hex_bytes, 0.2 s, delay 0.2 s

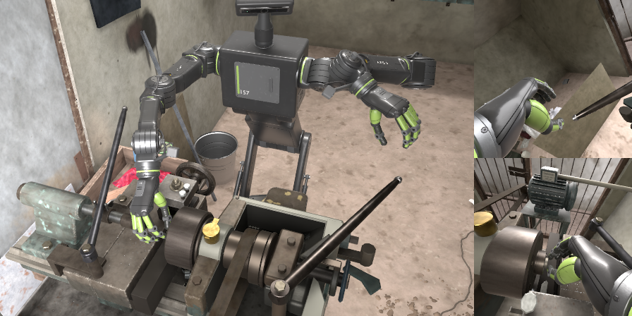R -216 835 700, 41 88 -22, -50 2 -87, 17, tips 15 40 122, 22 67 126, 4 78 125, -12 92 122, -27 92 108. L 358 666 811, 30 91 -30, -62 42 66, 47, tips 15 -16 124, 21 -77 125, 3 -78 125, -12 -79 122, -27 -80 109. Camera 1940, -3 66 76, 100 4 0

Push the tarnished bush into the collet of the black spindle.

801800800800800800C1B80A7748377F48198018008008008008008008008008007FC8027FC800800800831800800800800800800800800800800800800800800800
